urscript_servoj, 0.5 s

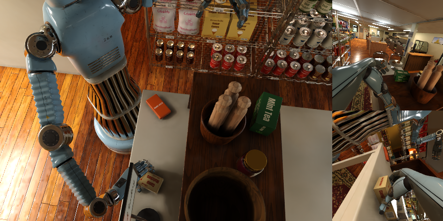R joints 58 38 -57 29 136 -84 -148, 571 -181 23, 45 34 -83, -47 88 10, 72, tips 16 44 128, 25 132 127, 7 133 127, -11 132 122, -27 134 106. L joints 21 82 46 130 81 -98 97, 398 289 511, 43 -62 -66, -80 -59 3, 108, tips 16 -23 126, 25 -155 127, 6 -155 127, -11 -156 122, -28 -156 103. Torso joints 471. Camera 775 -219 1157, -32 25 -91, 61 79 0
servoj([1.0107, 0.6672, -0.9912, 0.5056, 2.3822, -1.4716, -2.5855]) # right
rq_move(84) # right
set_thumb([0.016, 0.044, 0.128]) # right
set_index([0.025, 0.132, 0.127]) # right
set_middle([0.007, 0.133, 0.127]) # right
set_ring([-0.011, 0.132, 0.122]) # right
set_little([-0.027, 0.134, 0.106]) # right
servoj([0.3733, 1.4227, 0.8056, 2.2644, 1.4205, -1.7189, 1.6928]) # left
rq_move(0) # left
set_thumb([0.016, -0.023, 0.126]) # left
set_index([0.025, -0.155, 0.127]) # left
set_middle([0.006, -0.155, 0.127]) # left
set_ring([-0.011, -0.156, 0.122]) # left
set_little([-0.028, -0.156, 0.103]) # left
set_torso([0.471])

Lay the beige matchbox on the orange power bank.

servoj([0.9988, 0.7065, -0.9821, 0.5915, 2.3804, -1.4430, -2.5512]) # right
rq_move(130) # right
set_thumb([0.016, 0.054, 0.129]) # right
set_index([0.025, 0.125, 0.128]) # right
set_middle([0.007, 0.129, 0.128]) # right
set_ring([-0.011, 0.128, 0.122]) # right
set_little([-0.028, 0.131, 0.106]) # right
servoj([0.3749, 1.4244, 0.8065, 2.2649, 1.4212, -1.7187, 1.6924]) # left
